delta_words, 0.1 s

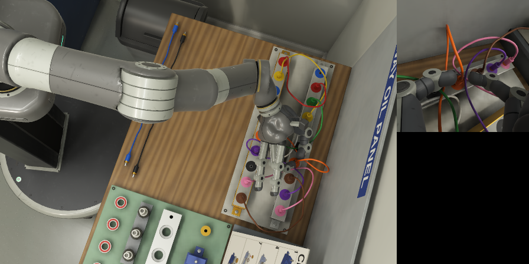R 269 1347 229, 46 59 -67, -69 -24 -68, 17, tips 0 -22 158, 30 123 158, 0 18 160, -30 124 157. Base. Camera 1408, 0 97 23, 100 0 0

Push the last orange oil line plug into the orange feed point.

R left 2 up 11 away 11 tipaway 1 open 1t500500500i500501499m500500500r500500500 B500500500
